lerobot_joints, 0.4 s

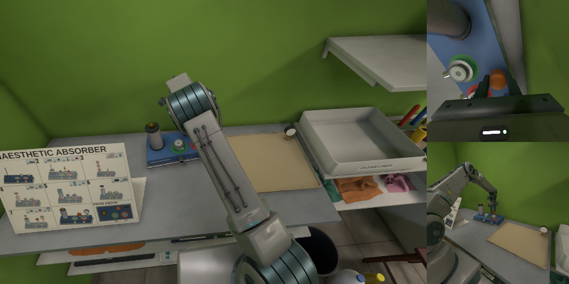R joints -26 56 -21 66 20 61 104, 689 172 87, 0 1 -100, 98 -18 0, 37. Torso joints 592. Base. Camera 2 139 723, 67 -10 -73, -15 -99 0
{"j1.pos": -25.9, "j2.pos": 55.7, "j3.pos": -20.8, "j4.pos": 66.2, "j5.pos": 20.1, "j6.pos": 61.0, "j7.pos": 104.5, "grip.pos": 33, "t1.pos": 591.6, "forward.pos": 0.0, "left.pos": 0.0, "turn_left.pos": 0.0}

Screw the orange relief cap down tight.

{"j1.pos": -25.5, "j2.pos": 55.8, "j3.pos": -20.7, "j4.pos": 66.2, "j5.pos": 20.2, "j6.pos": 61.3, "j7.pos": 104.2, "grip.pos": 42, "t1.pos": 591.5, "forward.pos": -0.1, "left.pos": 0.0, "turn_left.pos": 0.0}
